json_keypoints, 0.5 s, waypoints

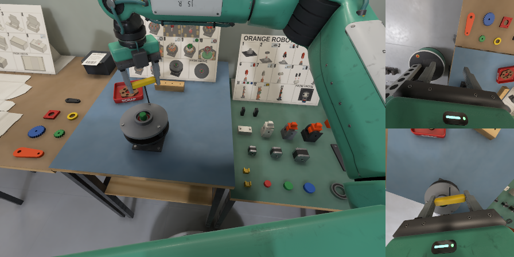R 563 76 186, 1 0 -100, 37 -93 0, 71. L 400 398 236, 0 0 -100, 96 -27 0, 70. Base. Camera 130 -8 485, 63 -9 -77, -14 -99 0
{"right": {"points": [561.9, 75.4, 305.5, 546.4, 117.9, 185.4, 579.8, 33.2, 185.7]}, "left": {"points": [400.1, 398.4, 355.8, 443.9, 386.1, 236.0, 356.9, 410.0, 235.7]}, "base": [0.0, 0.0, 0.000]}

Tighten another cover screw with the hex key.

{"right": {"points": [560.3, 74.3, 303.5, 591.4, 101.9, 183.8, 532.8, 45.8, 183.2]}, "left": {"points": [400.3, 398.5, 355.7, 444.1, 386.1, 235.8, 357.1, 410.0, 235.5]}}
